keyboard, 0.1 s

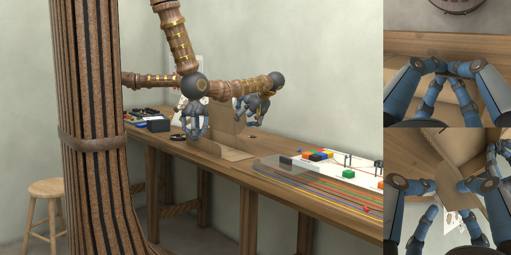R 245 426 1998, -39 68 62, -51 -72 47, 48, tips 0 -40 177, 36 0 179, 9 27 172, -38 -1 177. L 16 538 2041, 5 98 -19, -98 8 16, 3, tips 0 14 177, 14 2 176, 1 -9 178, -9 1 178. Base. Camera 594, 0 23 97, 100 1 0

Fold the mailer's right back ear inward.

R> s3 k3 e4 j3 z24 thumb 0 -1 1 middle 0 3 1 L> x3
